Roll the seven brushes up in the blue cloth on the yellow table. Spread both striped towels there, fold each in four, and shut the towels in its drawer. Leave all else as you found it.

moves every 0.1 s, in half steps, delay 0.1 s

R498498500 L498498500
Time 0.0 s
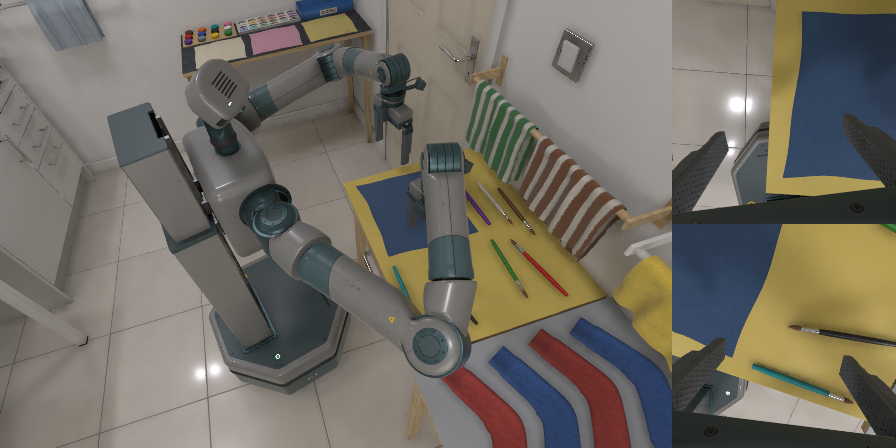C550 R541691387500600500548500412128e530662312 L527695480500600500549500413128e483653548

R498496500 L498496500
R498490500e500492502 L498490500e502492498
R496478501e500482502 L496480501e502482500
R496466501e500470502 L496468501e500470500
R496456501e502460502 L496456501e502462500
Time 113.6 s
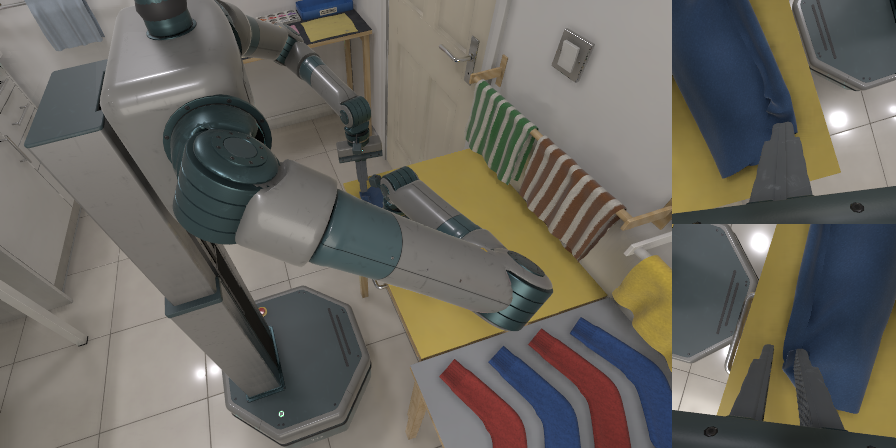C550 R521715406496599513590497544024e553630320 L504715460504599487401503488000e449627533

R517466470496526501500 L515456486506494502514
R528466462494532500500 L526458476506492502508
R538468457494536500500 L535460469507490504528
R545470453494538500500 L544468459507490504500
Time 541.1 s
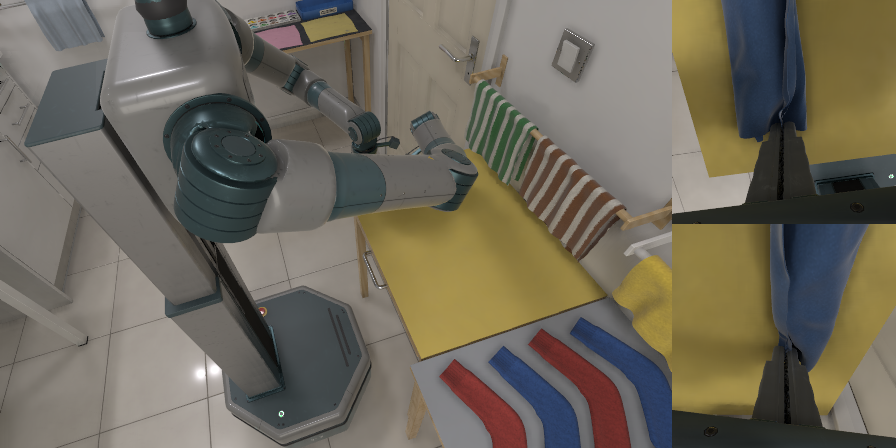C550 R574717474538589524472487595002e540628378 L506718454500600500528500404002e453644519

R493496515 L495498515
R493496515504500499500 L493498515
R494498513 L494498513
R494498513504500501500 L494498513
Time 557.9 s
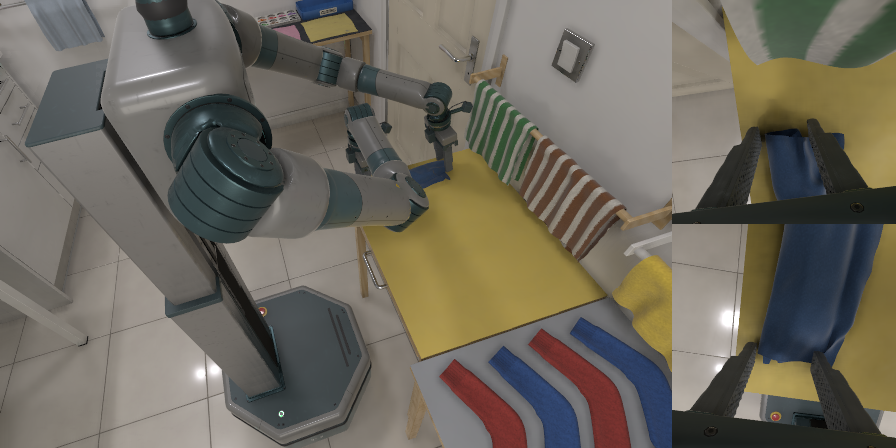C550 R504718465500600500529500404062e520647382 L573718486522597506529500404053e480637512

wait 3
R499500498 L501500498
R499502498 L501504498
R499504498 L501506498
R499506498 L501508498
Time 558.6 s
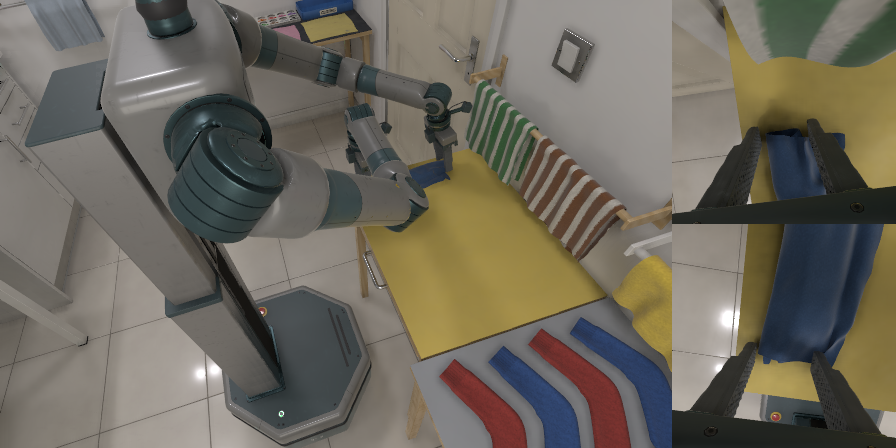C550 R504719465500600500529500404062e520647382 L573718487522597506529500404053e480637511

R499506498 L501508498
R499506498500500500493 L501508498500500500493
hold
L498506499
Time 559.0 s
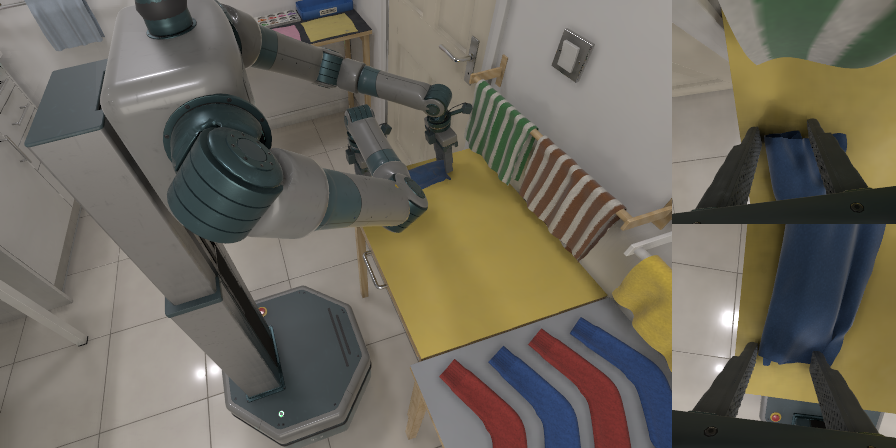C550 R504719465500600500529500404055e520647382 L573719486522597506529500404048e480637511

hold
R501504498502500501500
hold
R501502498 L498508499
hold
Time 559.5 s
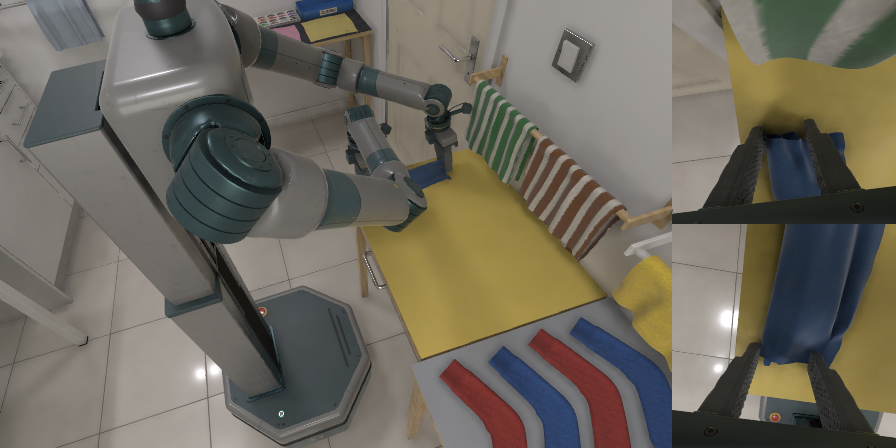C550 R504720465500600500529500404055e519647382 L573719486522597506529499404046e480637511

L498506499
R501504498
hold
hold
hold
hold
L498508499
hold
L498506499
hold
hold
hold
hold
L498508499
hold
L498506499
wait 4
L498508499
hold
L498506499
hold
hold
hold
L498508499
hold
L498506499
hold
hold
L498508499
hold
L498506499
hold
hold
L498508499
hold
L498506499
hold
hold
L498508499
R501504498502500501490 L498508499502500501493
R501504498502500501490
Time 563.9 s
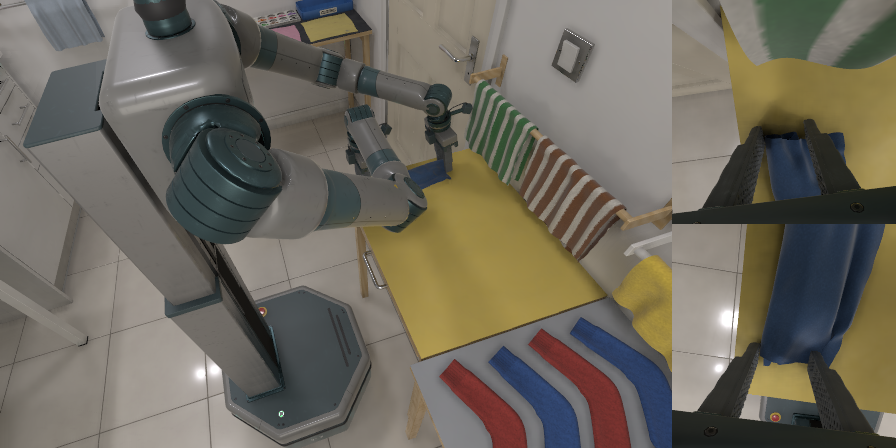C550 R504720465500600500529500404055e520647382 L573719486522597506529499404046e480637511

L496506501
hold
R500504500500500500493 L496508501502498501493
hold
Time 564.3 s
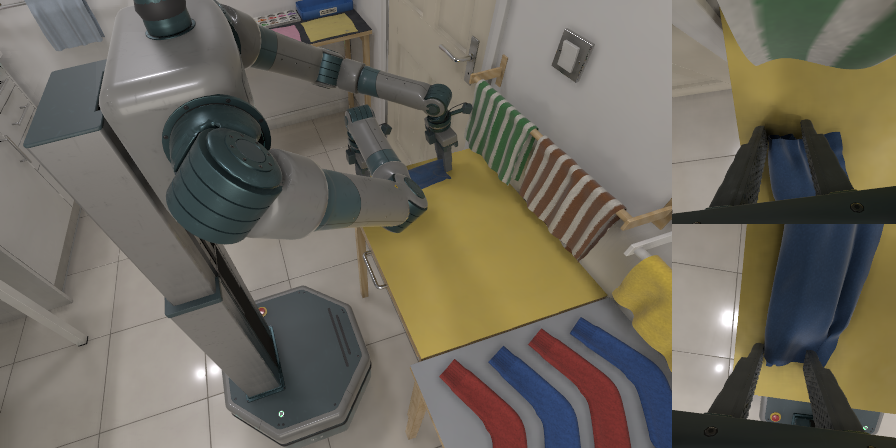C550 R504720465500600500529500404045e520647382 L573719486522597506528499404032e480637511

hold
R501502498 L496508501502500501500
R501504498502500501492 L496508501502500501493
hold
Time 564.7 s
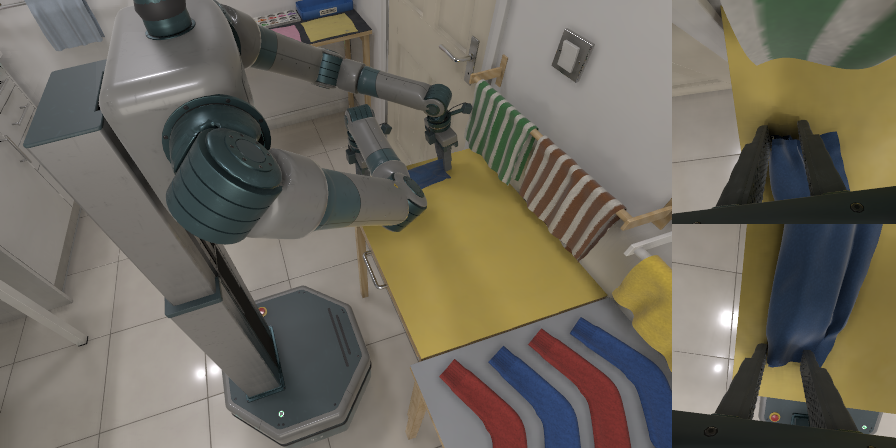C550 R504720465500600499529499404030e519647383 L573719486522597506529499404025e480637511

R501504498502500501492 L494508500502500501493
R502504499
R502504501502500501492 L494508500502500501494
hold
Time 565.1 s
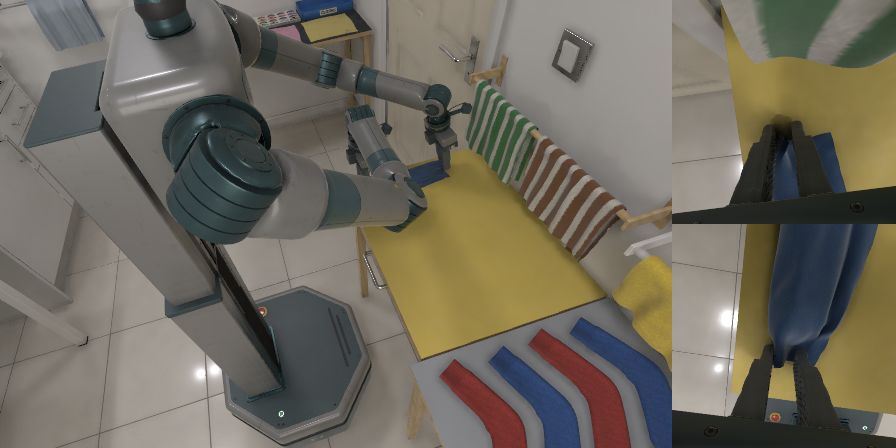C550 R504719465500600500529500404015e520647382 L573719486523597506529499404013e480637511

R502504501502500501494 L494510500501500502495
hold
R502504499 L492508500
hold
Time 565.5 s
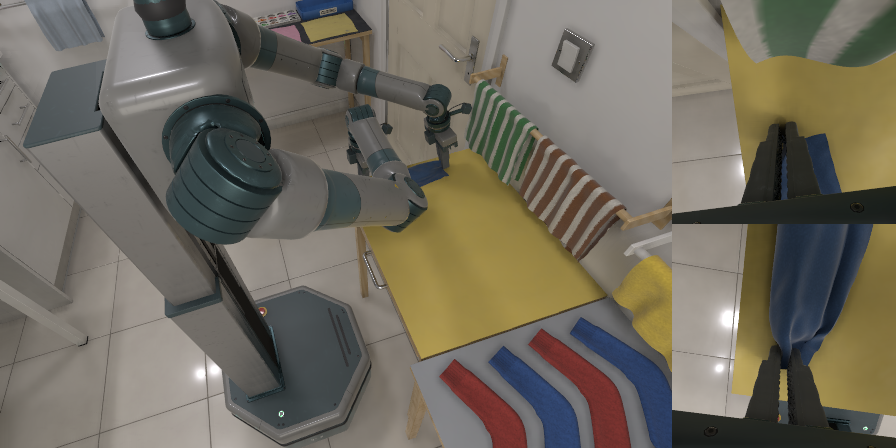C550 R504719465500600500529500404009e520647382 L573719486522597506529499404006e480637511

L492510500
hold
R501502498
hold
R501504498500502500495 L494508498
hold
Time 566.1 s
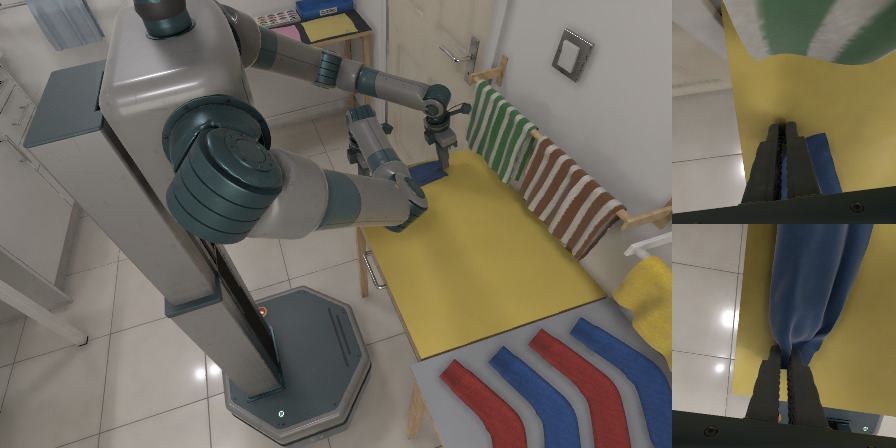C550 R504719466500600500529500404009e520647382 L573719486522597506529499404006e479638511

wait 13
L494510498
hold
L494508498
hold
hold
hold
hold
hold
L496510499
hold
L494508498
hold
hold
hold
hold
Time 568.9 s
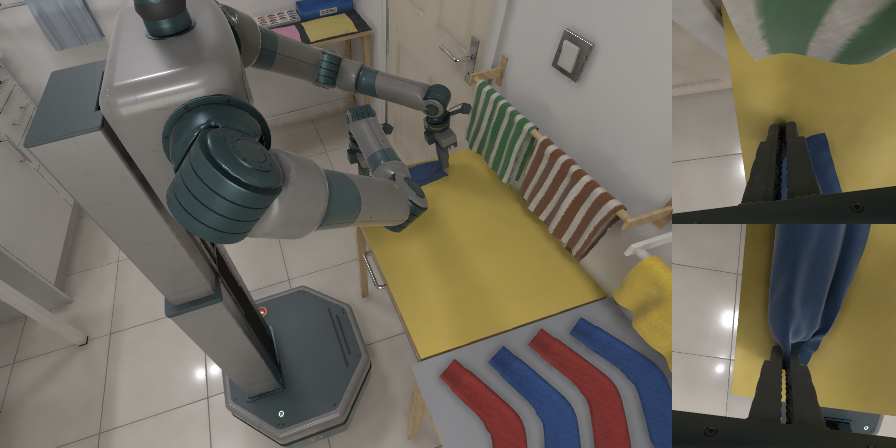C550 R505719465500600500528500404006e520647382 L573719486522597506529499404006e479638511

hold
L496510499
hold
L494508498
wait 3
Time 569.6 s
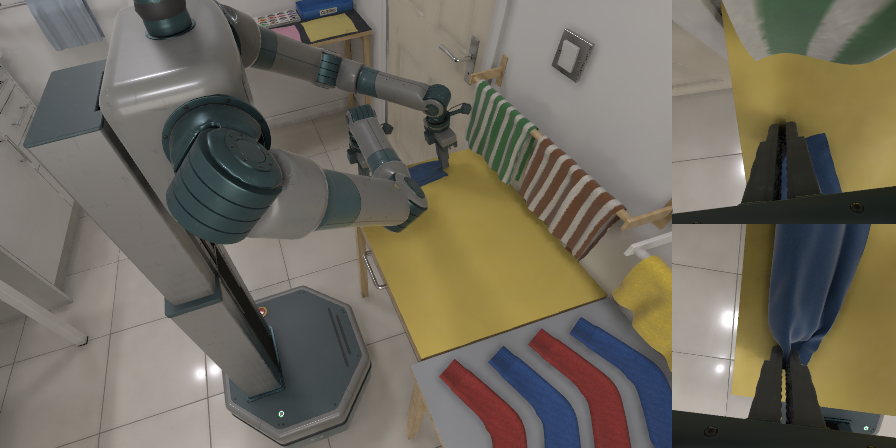C550 R505719465500600500528500404006e520647382 L573719486522597506529499404006e479638511

hold
hold
L496510499
hold
L494508498
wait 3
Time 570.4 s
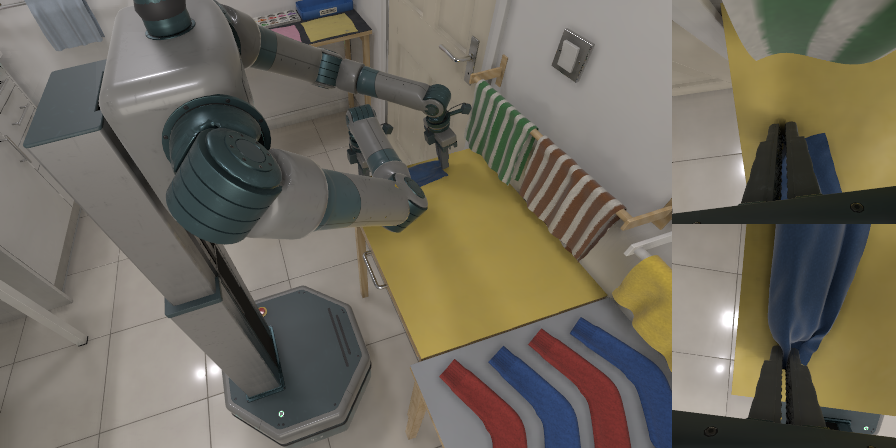C550 R505719465500600500528500404006e520647382 L573719486522597506529499404006e479638511

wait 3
R501500498 L494506500
R501498498 L494502500
R500492500 L494498500
R502488501 L492494500
R502484501 L492488500502500501495
R500480500501498498500 L492482498
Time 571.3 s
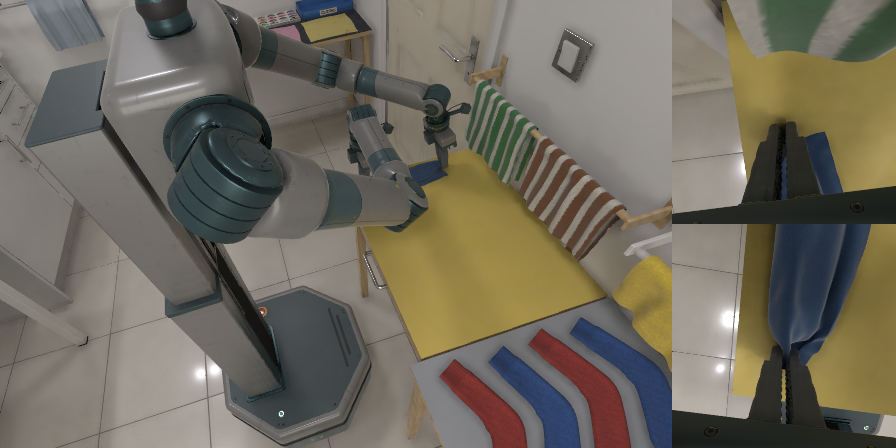C550 R505719466500600500528500404005e520647382 L572719486522597506529500404006e479638511

R501480498 L494480498
R501480498 L497480497
R501484498 L497482497
R500486500 L497486497499502502500
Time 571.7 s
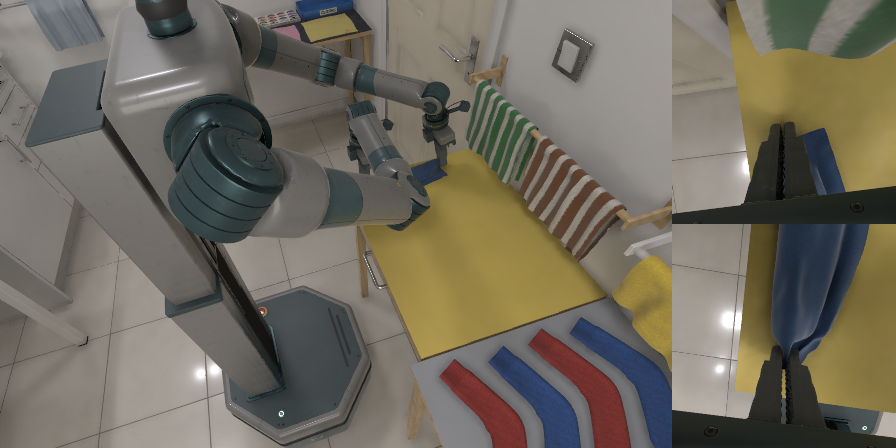C550 R505716466500600500529500404005e521646382 L571717487522597507529500404003e478637512

L496490499
hold
hold
hold
